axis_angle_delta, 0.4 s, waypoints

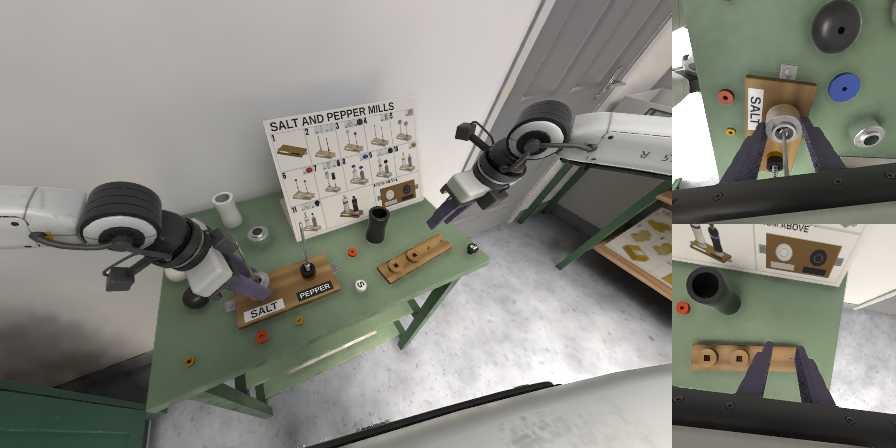R 465 -339 87, 29 6 -96, 21 -98 1, 34. L 409 96 52, 15 -30 -94, 89 46 0, 52. Base. Camera 148 -17 469, 68 -14 -72, -21 -98 0

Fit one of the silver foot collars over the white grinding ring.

right position: 0.0 0.0 0.0
left position: 0.0 0.0 -0.8; gripper: 4.3
base: 0.0 0.0 0.0
